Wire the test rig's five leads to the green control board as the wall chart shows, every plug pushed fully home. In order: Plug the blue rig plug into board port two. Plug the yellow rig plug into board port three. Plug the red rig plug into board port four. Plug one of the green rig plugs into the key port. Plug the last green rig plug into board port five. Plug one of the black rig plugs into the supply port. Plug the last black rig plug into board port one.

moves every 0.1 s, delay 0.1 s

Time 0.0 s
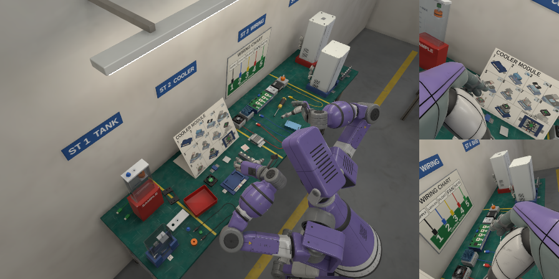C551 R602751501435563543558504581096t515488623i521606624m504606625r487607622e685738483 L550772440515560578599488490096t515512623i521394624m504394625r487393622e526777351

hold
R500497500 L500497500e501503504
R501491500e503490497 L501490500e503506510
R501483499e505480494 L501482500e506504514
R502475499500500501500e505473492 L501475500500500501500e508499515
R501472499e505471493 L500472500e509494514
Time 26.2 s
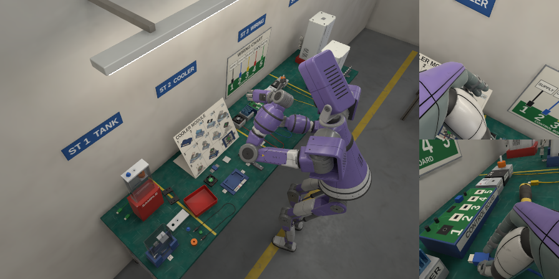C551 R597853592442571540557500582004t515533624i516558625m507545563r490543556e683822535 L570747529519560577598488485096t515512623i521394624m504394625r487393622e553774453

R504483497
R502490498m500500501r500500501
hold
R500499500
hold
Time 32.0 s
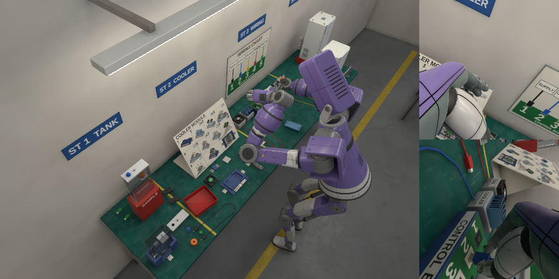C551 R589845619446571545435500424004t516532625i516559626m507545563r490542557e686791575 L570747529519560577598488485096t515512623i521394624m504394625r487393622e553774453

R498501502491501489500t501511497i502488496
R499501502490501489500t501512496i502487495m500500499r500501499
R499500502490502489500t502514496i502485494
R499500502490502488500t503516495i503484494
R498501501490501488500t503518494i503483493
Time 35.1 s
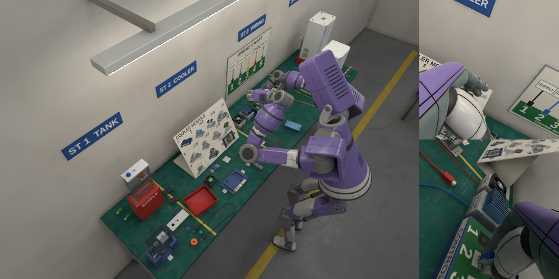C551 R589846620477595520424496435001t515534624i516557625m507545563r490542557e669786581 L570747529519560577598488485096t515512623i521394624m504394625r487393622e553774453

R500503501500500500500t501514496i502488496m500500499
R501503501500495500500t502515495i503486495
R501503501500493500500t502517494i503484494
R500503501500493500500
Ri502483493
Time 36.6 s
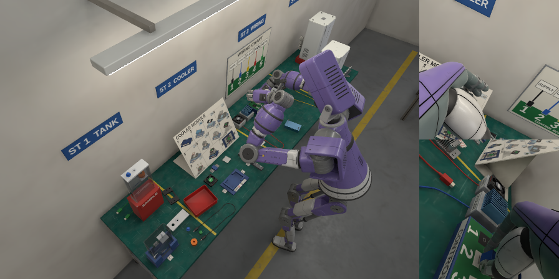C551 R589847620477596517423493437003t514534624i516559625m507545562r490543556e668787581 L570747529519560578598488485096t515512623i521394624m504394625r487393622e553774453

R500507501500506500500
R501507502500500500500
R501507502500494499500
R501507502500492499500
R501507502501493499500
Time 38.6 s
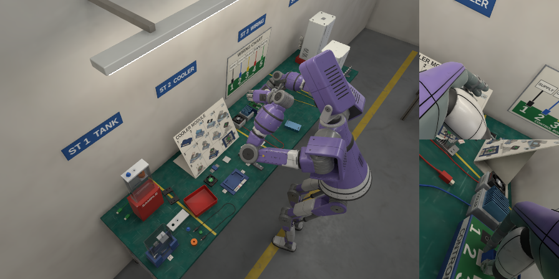C551 R589849620478596517423493437001t511536623i517559626m507545562r490543556e667787580 L570747529519560578598488485096t515512623i521394624m504394625r487393622e553774453

hold
R501511502500499498500
hold
hold
R501510502
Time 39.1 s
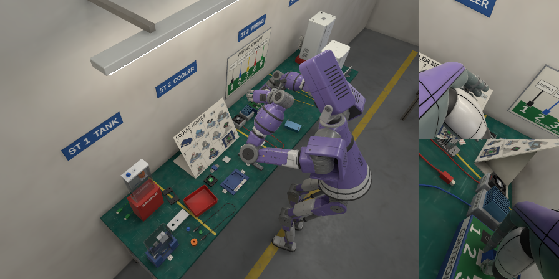C551 R589849620478596516423493436001t511536623i516559626m507545562r490543556e666787580 L570747529519560578598488485096t515512623i521394624m504394625r487393622e553774453

R501508502501499498500t506522492i504477490m500500502r500499502
R500504502502497497500t504505498i500493497m499499507r500497506
R499500502503495496500t504493501i500506500m499497508r500498506
R500499502503496497500t504491501i500507500m499499509r500497508
R500498501t503491501i500507500m500500507r500499508
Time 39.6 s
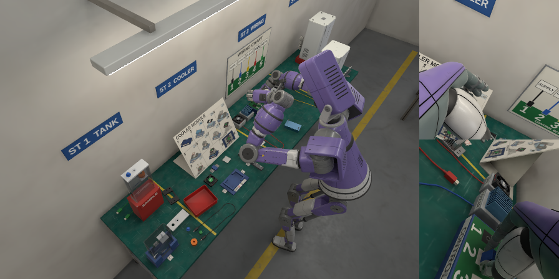C551 R589848620480596518427498432007t515531624i516564625m506542570r490540562e665786581 L569748529519560577598488485096t515512623i521394624m504394625r487393622e553774453

Rt500495501m500502506r500500507
Rt499499500i499501500m500501505
Rm500501503
Ri500499500
Rt500501500i500499500
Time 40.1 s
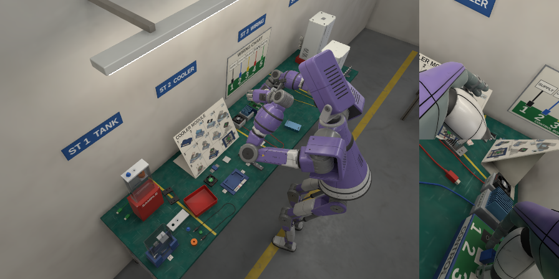C551 R589848620481596519427498432014t515527624i515568625m506543576r490540569e665786581 L570747529519560577598488485096t515512623i521394624m504394625r487393622e553774453

Ri500499500r500500499
Rm500501500
R500500500t500498500i500501500r500500498
R501493498t500498500m500501499r500500498
R503484497
R505472496m500500499
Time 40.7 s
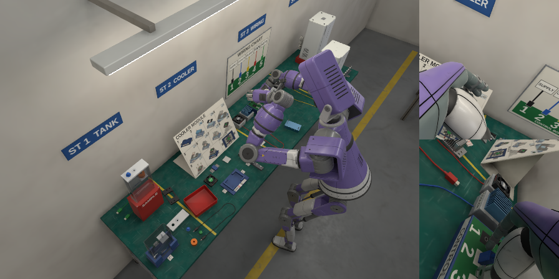C551 R589845620481596519427499432016t515525624i515568625m506545575r490540567e667785582 L570747529519560577598488485096t515512623i521394624m504394625r487393622e553774453

R505466496499501501500m500499499
R503467497496507503500
R500474498493515506500
R498483501490522508500e522498498
R498489504488526510500
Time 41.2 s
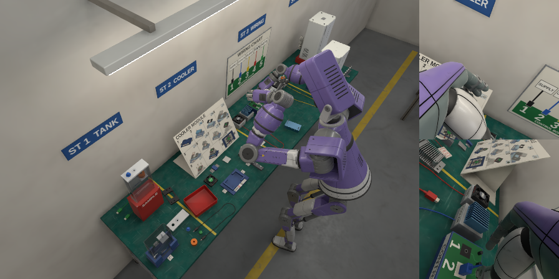C551 R590830618477596515416488447015t515525624i515568625m506544574r490540566e678779583 L570747529519560577598488485096t515512623i521394624m504394625r487393622e553774453

R499494507487527511500
R501495510488527511500
R504496511488527511500
R507495513488528511500
R510495515488528511500
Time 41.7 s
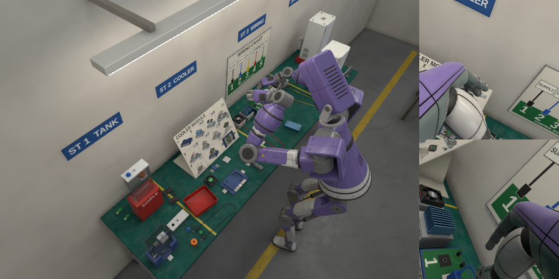C551 R591827623464593508407464498015t515525624i515568625m506544574r490540566e690777581 L570747529519560577598488485096t515512623i521394624m504394625r487393622e553774453

R513496517488528511500
R517497518488528511500
R521498518488528510500
R524499517488527510500
R527501517488527511500
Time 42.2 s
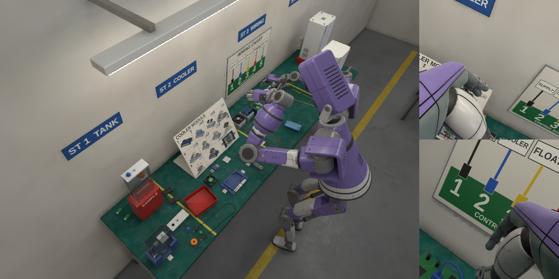C551 R598825631452587509424454546015t515525624i515568625m506544574r490540566e698770580 L570747529519560577598488485096t515512623i521394624m504394625r487393622e553774453

R531503516488528511500
R534504515488528510500
R538506513488528510500
R541507512488527510500e518499489
R544509510488528510500
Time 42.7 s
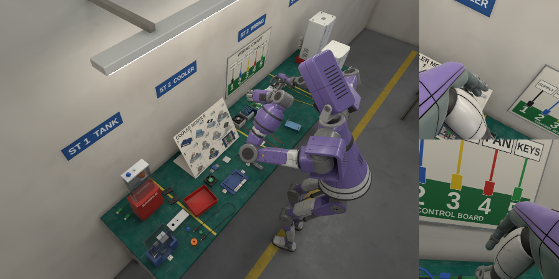C551 R617827640441579518471459586015t515525624i515568625m506544574r490540566e708764576 L570748529519560577598488485096t515512623i521394624m504394625r487393622e553774453

R546509507488528510500
R548511503488528510500e524515477
R549512500488527510500e523514476
R549513497488527510500e521517474
R551515494488528510500e521518471
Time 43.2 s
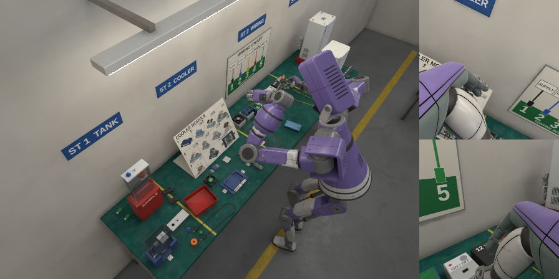C551 R642832642439573532524479595015t515525624i515568625m506544574r490540566e720770564 L570747529519560577598488485096t515512623i521394624m504394625r487393622e553774453

R549517489488527510500
R547518488489526509500
R532524491492518507500e506523477
R515532496495510504500e496529485
R503534500e490528493
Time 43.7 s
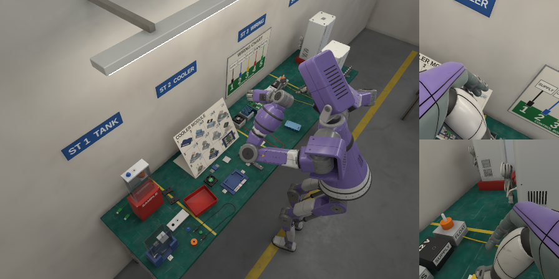C551 R661843638443571542559500581015t515525624i515568625m506544574r490540566e725781551 L570747529519560578598488485096t515512623i521394624m504394625r487393622e553774453

R499528502e490520498
R499516501e493511500
R500506500e497504500
R500501500e499501501
Re500500501
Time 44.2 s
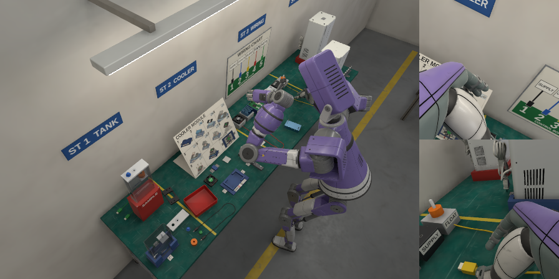C551 R661851638443571542559500581015t515525624i515568625m506544574r490540566e722787551 L570748529519560577598488485096t515512623i521394624m504394625r487393622e553774453

hold
R499500501
R493506503
R488512507
R486514508500501500500
